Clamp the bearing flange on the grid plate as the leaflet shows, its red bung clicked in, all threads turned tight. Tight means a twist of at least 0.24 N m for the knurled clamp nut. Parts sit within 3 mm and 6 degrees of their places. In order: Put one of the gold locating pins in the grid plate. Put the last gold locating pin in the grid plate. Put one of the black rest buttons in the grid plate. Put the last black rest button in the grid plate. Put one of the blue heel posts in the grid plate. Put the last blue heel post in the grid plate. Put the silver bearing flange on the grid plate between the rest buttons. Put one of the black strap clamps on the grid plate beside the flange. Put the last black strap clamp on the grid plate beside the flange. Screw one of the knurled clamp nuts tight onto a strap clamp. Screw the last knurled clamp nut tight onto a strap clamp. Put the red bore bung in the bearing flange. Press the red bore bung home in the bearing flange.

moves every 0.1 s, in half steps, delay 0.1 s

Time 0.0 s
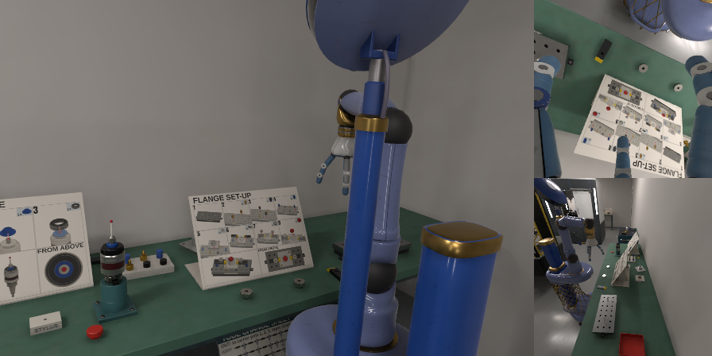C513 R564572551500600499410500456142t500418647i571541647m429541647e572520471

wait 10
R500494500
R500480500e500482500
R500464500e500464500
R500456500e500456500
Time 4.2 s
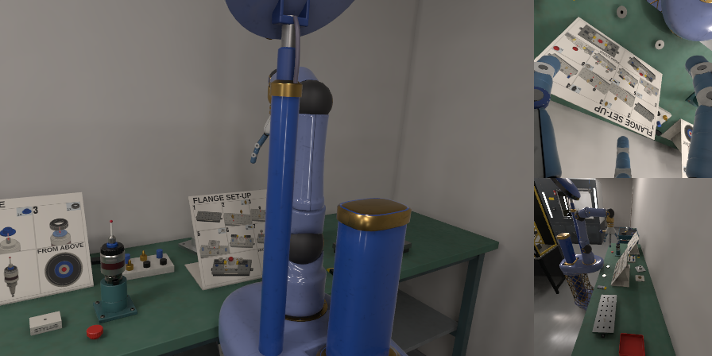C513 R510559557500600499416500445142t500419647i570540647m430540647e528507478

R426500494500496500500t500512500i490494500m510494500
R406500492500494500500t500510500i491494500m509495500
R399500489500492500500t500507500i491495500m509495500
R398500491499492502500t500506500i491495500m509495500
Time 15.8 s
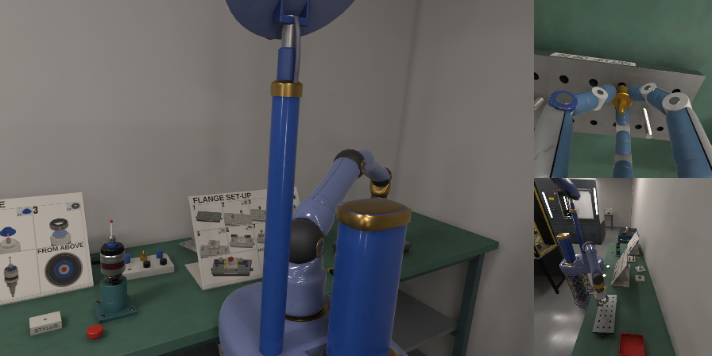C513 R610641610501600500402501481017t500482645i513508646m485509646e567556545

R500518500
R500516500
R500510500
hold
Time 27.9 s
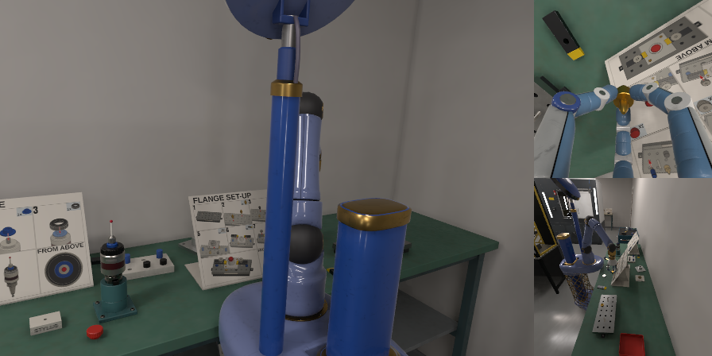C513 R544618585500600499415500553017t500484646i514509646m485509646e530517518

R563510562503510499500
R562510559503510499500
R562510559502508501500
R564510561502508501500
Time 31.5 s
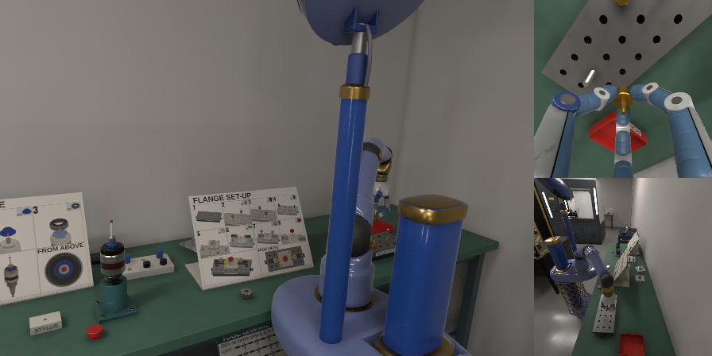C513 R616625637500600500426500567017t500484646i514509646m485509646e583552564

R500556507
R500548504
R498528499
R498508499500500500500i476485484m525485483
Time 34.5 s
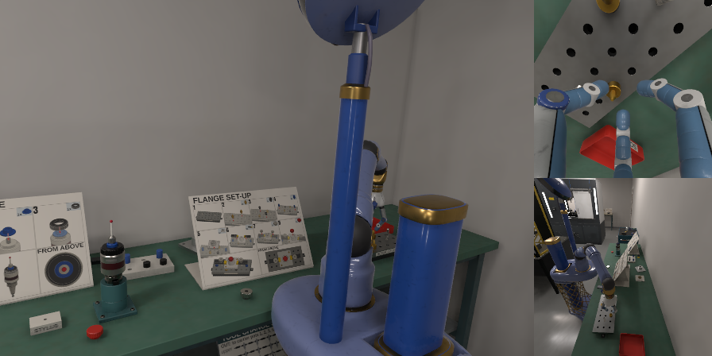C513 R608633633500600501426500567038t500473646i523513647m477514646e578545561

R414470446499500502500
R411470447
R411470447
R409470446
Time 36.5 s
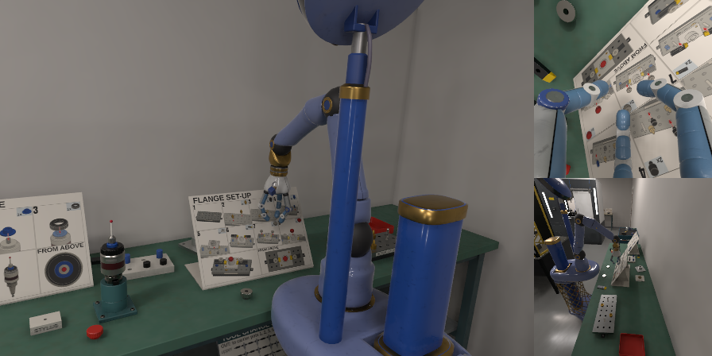C513 R509609571499600502426498567038t500473646i523513647m477514646e550510509

R411502442
R412502440
R411502439
R409502441501498503500
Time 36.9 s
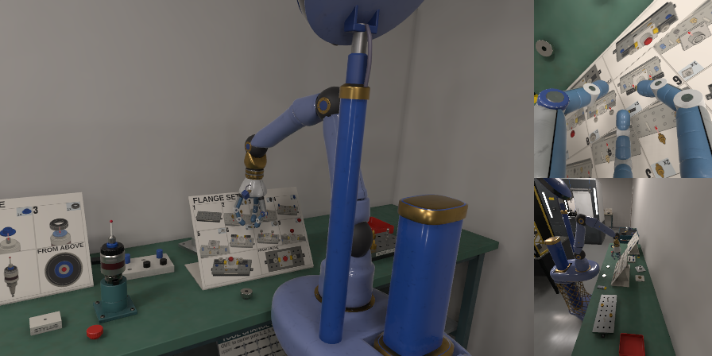C513 R489610557498600501426498567038t500473646i523513647m477514646e545510508

R409502441
R411500439
R412502440
R411502439
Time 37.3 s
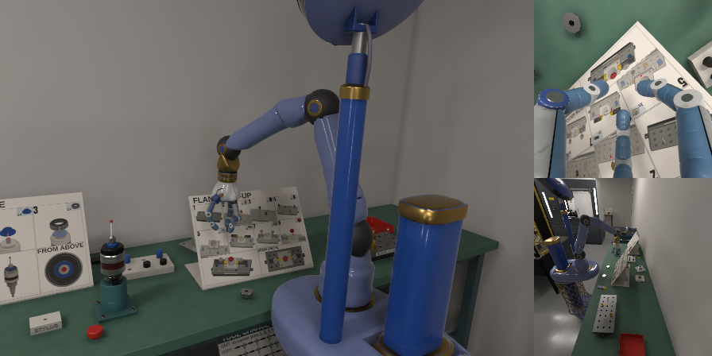C513 R469610544498600502426497567038t500473646i523513647m477514646e536513509

R410502444
R408508452500500504500
R403514463
R404524487
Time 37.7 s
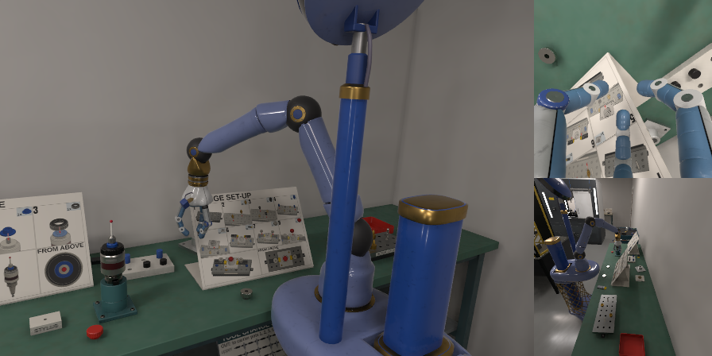C513 R448612533497600502426496567038t500473646i523513647m477514646e523519511

R404536511
R411546536
R419550551
R425550559
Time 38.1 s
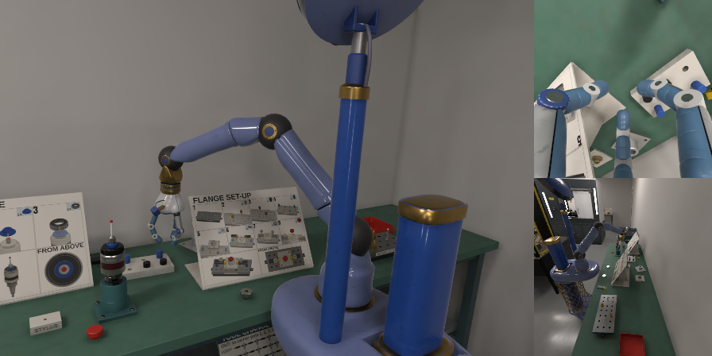C513 R428621539497600501426497567038t500473646i523513647m477514646e505534517

R426550562
R427552563502500504500
R432550559
R456544541
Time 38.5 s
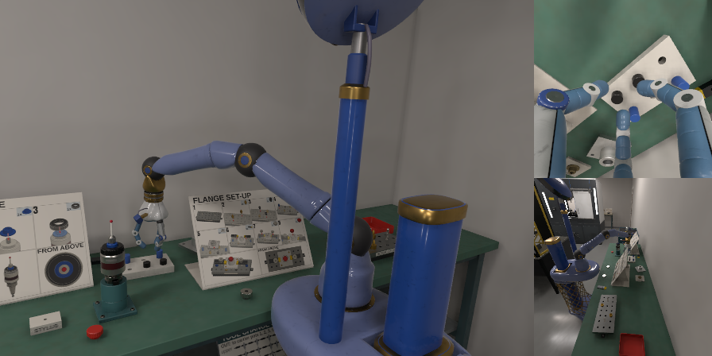C513 R412632551497600502426496567038t500473646i523513647m477514646e491558523

R478538524
R493520512
hold
hold
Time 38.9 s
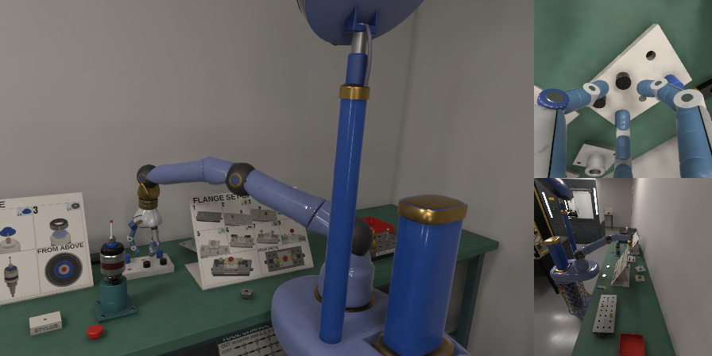C513 R409638554496600502426495567038t500473646i523513647m477514646e488565525

hold
hold
hold
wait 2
R498514503499500502500
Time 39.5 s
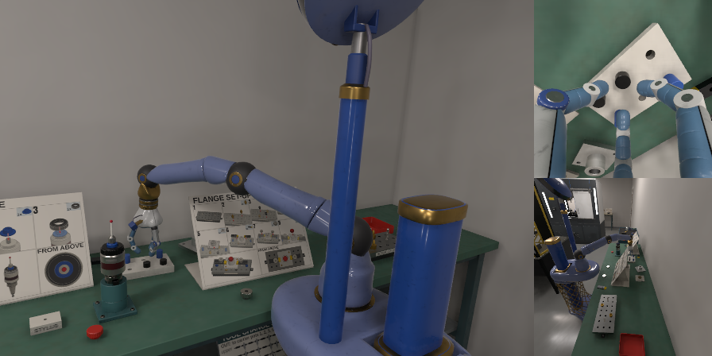C513 R409637554495600502426495567038t500473646i523513647m477514646e488565525

R496530502501500503500
R496538502501500503500
R500538500
R500532500
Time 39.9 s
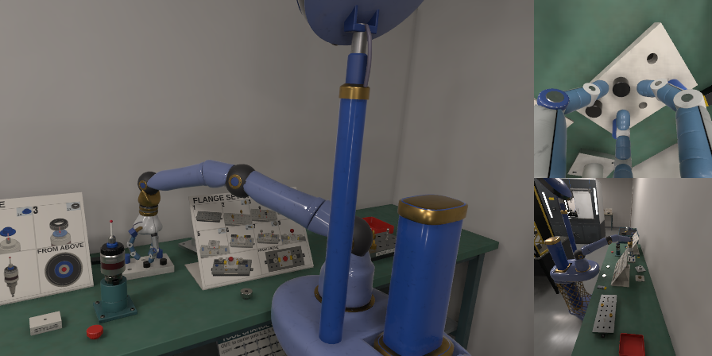C513 R409645555494600502426494567038t500473646i523513647m477514646e488567525

R500522500
R500512500
hold
hold
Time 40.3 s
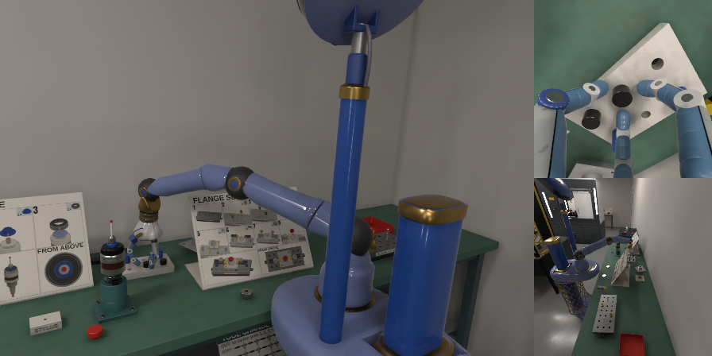C513 R409648555494600502426494567038t500473646i523513647m477514646e487569525

hold
Rt500505500i496498500m504498500
hold
Rt500505500i496498500m504498500
Rt500505500i496497500m504497500
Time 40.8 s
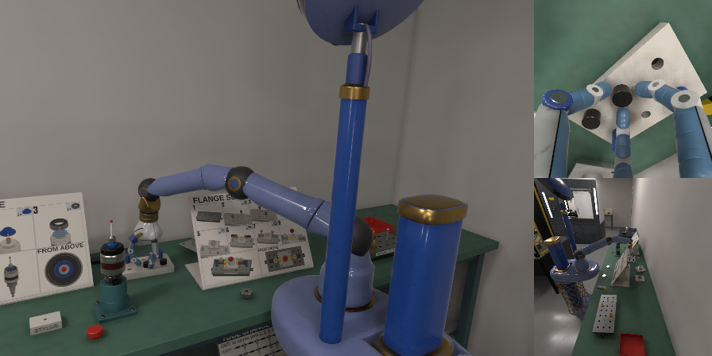C513 R409648555494600502426494567029t500478646i520512647m480512646e487568525

Rt500505500i496497500m504497500
Rt500505500i496497500m504497500
Rt500505500i495498500m504498500
Rt500501500i499500500m501500500
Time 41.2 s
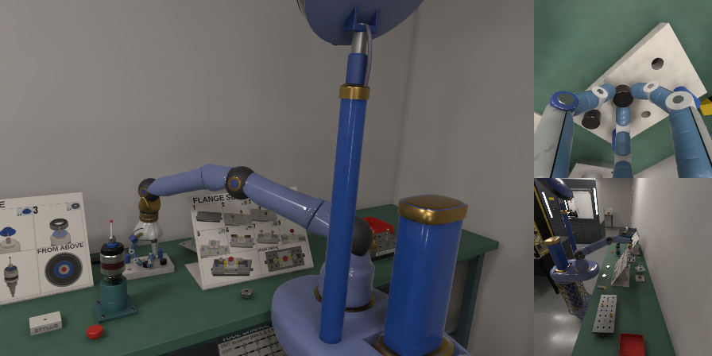C513 R409648555494600502426494567021t500482647i516509647m483510647e487568525

Rt500508496i489494494m510494494
Rt500516491i480488487m520488487
Rt500521488i474485482m526484482
Rm525485483
R500488500
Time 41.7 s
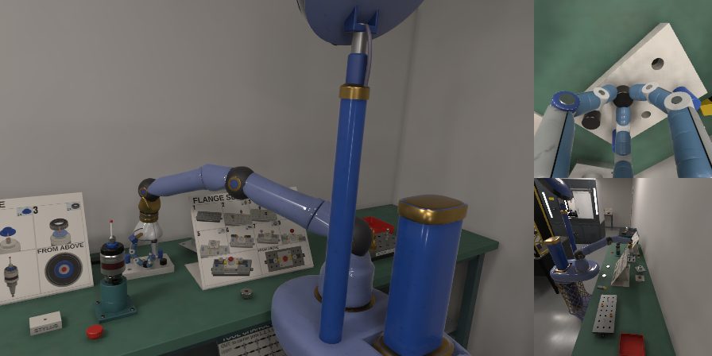C513 R409648555494600502426494567017t500484646i514508646m485509646e487569525

R500468500
R507458497500502500500
R517460487
R534464472500504500500
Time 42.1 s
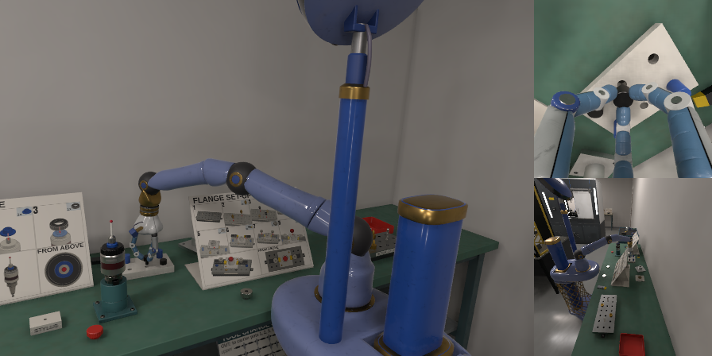C513 R410641553494600503426494567017t500484646i514508646m485509646e489562525

R557464451500504500500
R574462438498506499500
R581462435499506497500
R581462435499506497500
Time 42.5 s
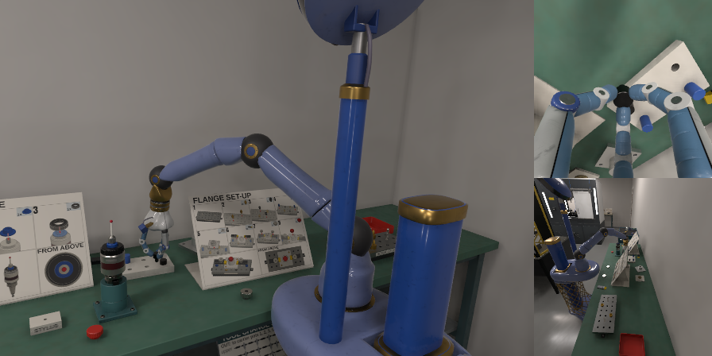C513 R425633541493600503429493570017t500484646i514508646m485509646e501538518

R581462435498506499500
R584462434497506498500
R586462438498506496500
R590468455499506497500
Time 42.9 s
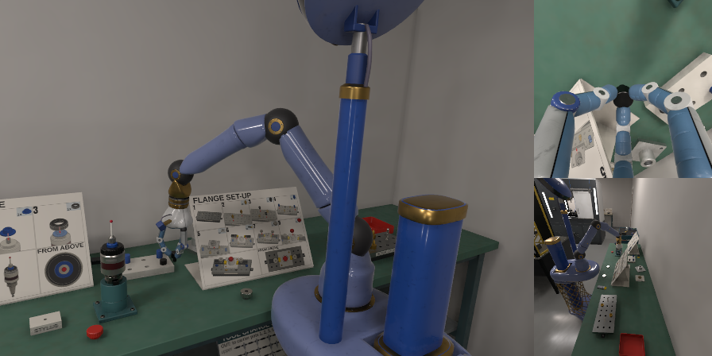C513 R443625527493600503433493574017t500484646i514508646m485509646e517522510

R599474474499508497500
R602482500498508496500
R602490526498506496500
R597496544499506497500
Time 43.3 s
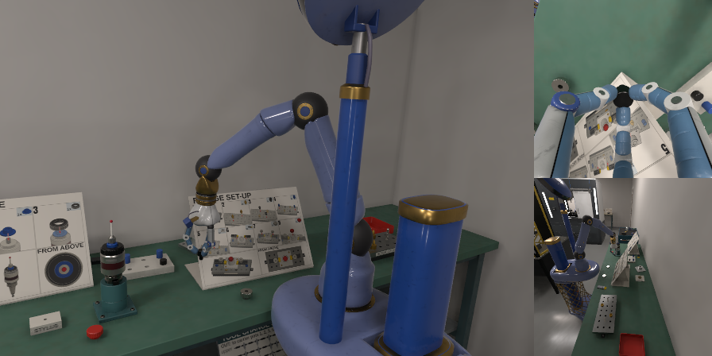C513 R466621526494600503437494577017t500484646i514508646m485509646e534513504

R596500553499506497500
R594502557499506497500
R593502558499506497500
R594502557499506497500
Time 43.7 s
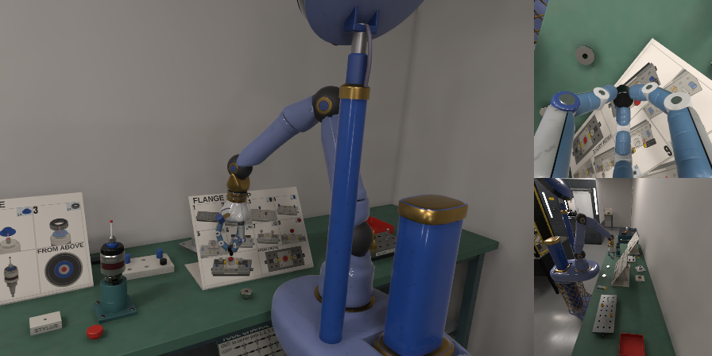C513 R487622538494600503440494580017t500484646i514508646m485509646e546509503

R594502557499506497500
R596502558501506498500
R596502558501506498500i476486484m524484483
R594502557499506497500
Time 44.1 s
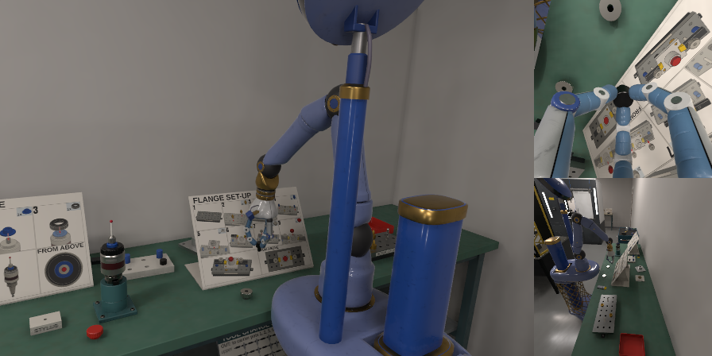C513 R508622550494600503444495583017t500484646i514508646m485509646e553508501

R593502558499506497500
R595502559501508498500
R596502558502508497500
R596502558502506497500
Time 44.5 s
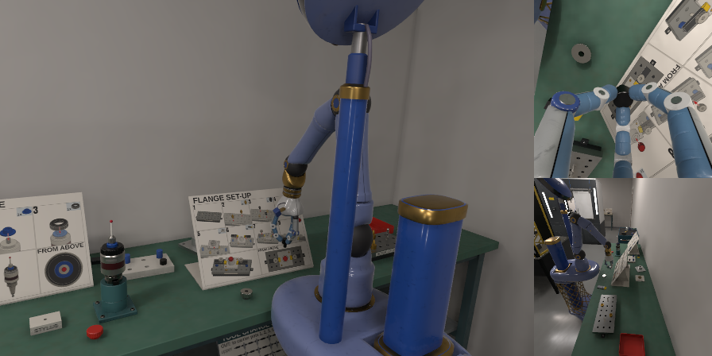C513 R529623563495600503449495586017t500484646i514508646m485509646e556508503

R595502559499506497500
R597502560499506497500
R595502559501506498500
R596502558501506498500
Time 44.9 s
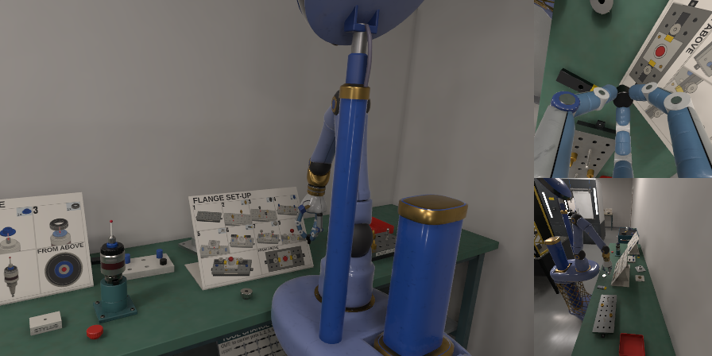C513 R550623575495600502453496588017t500484646i514508646m485509646e557509510

R598502559502506497500
R597504560502506497500
R595504559501506498500
R596502558501506498500
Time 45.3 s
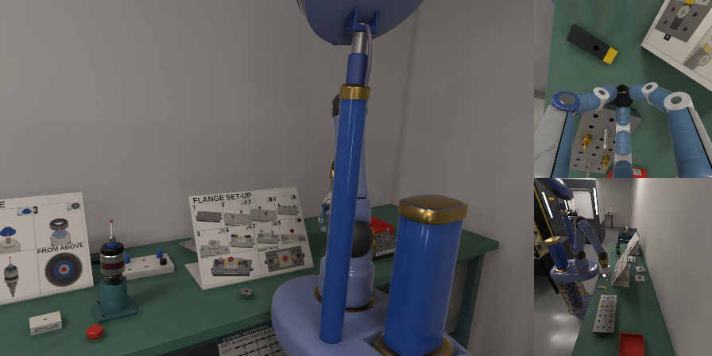C513 R571624587495600502457496590017t500484646i514508646m485509646e558513522

R596502558501506498500
R596504558501506498500
R596506558501506498500
R594510557501506498500e526540564
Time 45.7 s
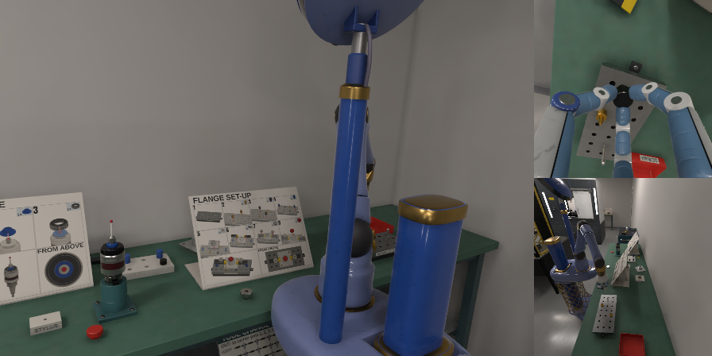C513 R592625600496600502461496592017t500484646i514508646m485509646e564519536

R594514557501506498500
R592520557501506498500
R593526556501506498500
R588528555504506498500
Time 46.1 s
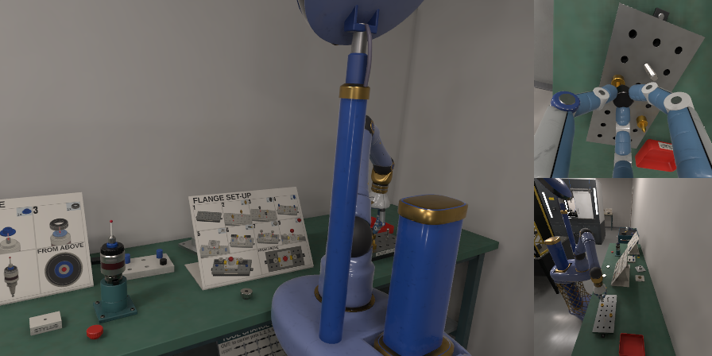C513 R612630612496600502465497594017t500484646i514508646m485509646e573531550

R585528553504506498500
R566530541503506499500
R540532527
R516524512501502498500
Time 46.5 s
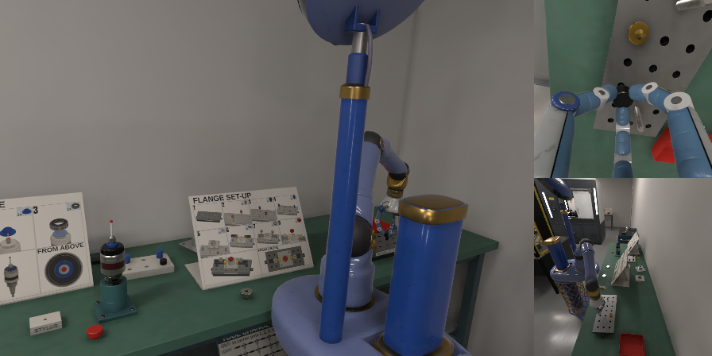C513 R627636621496600503469496595017t500484646i514508646m485509646e583544559

R505512503
hold
hold
hold
R496506502502500501500i477485484m524484483
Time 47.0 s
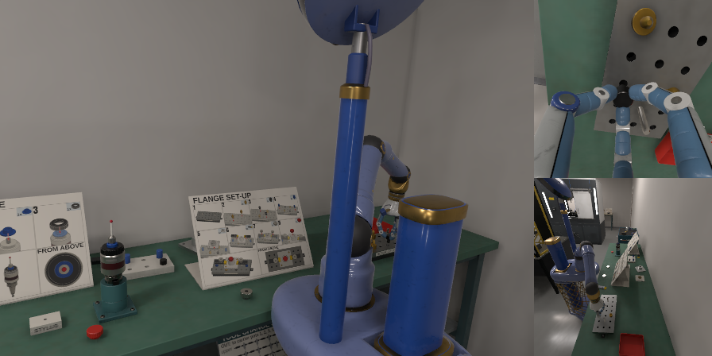C513 R627638621497600503469496595017t500484646i514508646m485509646e583545559

R496516502501500503500
R499520502
R500520500
R500518500
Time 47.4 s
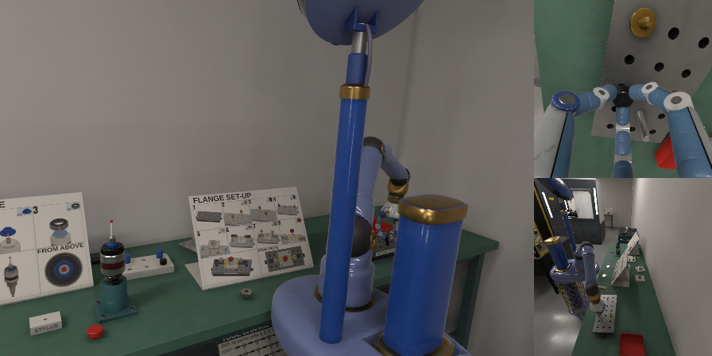C513 R627641622496600503470496595017t500484646i514508646m485509646e584547560

R500516500
R500510500
hold
hold
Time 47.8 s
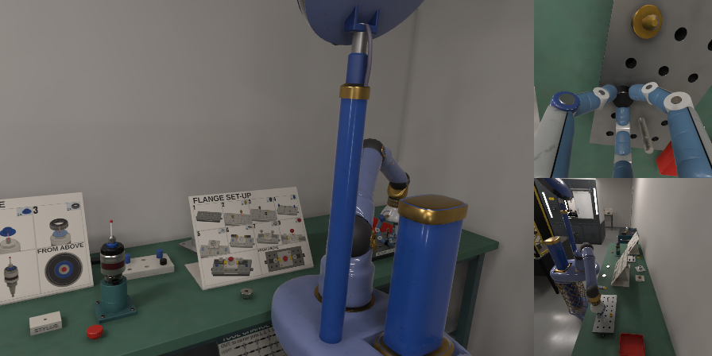C513 R627644622496600503470496595017t500484646i514508646m485509646e585548561

Rt500511495i488492493m513491493
R500500500500498500500t500501500i499500500m501500500
Rt500499500i501500500m499500500
Rt500499500i501501500m499501500
Rt500498499i501501499m499501499
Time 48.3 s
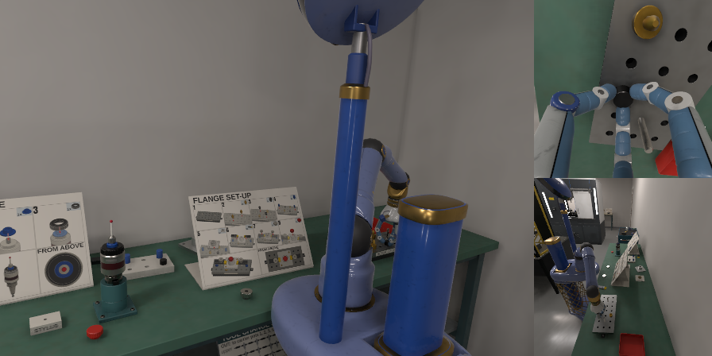C513 R627644622496600503469496595022t500481647i516509646m483510646e585548561

R500498500t500498499i502501499m498501499
R500482500t500492500i507504500m493504500
R497466498
R486462489m496502501
R472462480
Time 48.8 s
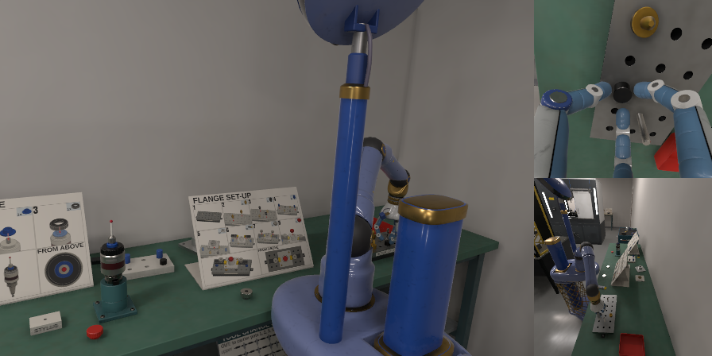C513 R626640621496600503469496595036t500474646i522513646m477513646e583544559

R449462468
R432464455
R420472447498498499500
R416484445
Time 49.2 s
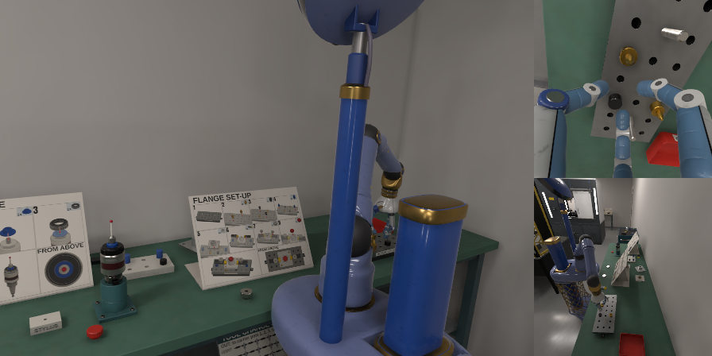C513 R614632613496600504469495595038t500473646i523513646m477513647e573531550

R418496446497498501500e451458458
R420504447
R425510451497498501500
R432512455
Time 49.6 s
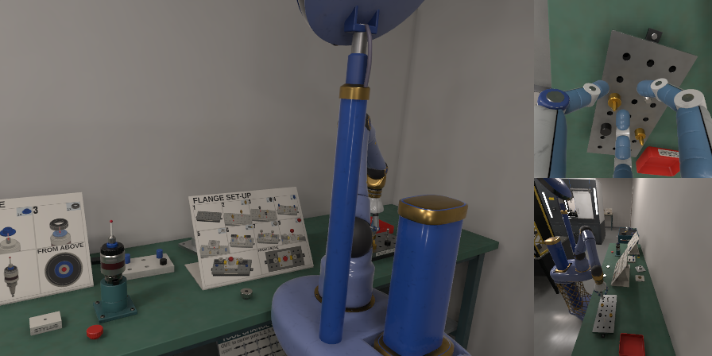C513 R596631601497600503467496594038t500473646i523513646m477513647e564522540

R447512464
R464508475
R481504488
hold
